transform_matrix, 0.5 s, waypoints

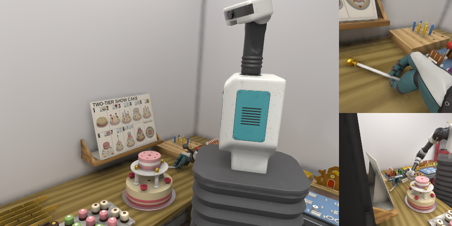R 316 -521 17, 60 5 -80, 28 -95 15, 9, tips 16 35 123, 24 55 125, 6 63 125, -10 42 61, -21 40 55. Base. Camera 69 837 691, 21 -95 -25, -97 -23 4
matrix: 0.751 0.284 0.596 0.316 0.316 -0.947 0.054 -0.521 0.580 0.148 -0.801 0.017; gripper: 0.009; thumb: 0.016 0.035 0.123; index: 0.024 0.055 0.125; middle: 0.006 0.063 0.125; ring: -0.010 0.042 0.061; little: -0.021 0.040 0.055
base: 0.000 0.000 0.000

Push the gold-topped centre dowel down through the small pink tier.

matrix: 0.909 0.253 0.331 0.371 0.280 -0.959 -0.036 -0.512 0.308 0.126 -0.943 0.023; gripper: 0.028; thumb: 0.015 0.026 0.124; index: 0.024 0.069 0.126; middle: 0.006 0.068 0.125; ring: -0.010 0.041 0.064; little: -0.021 0.040 0.058
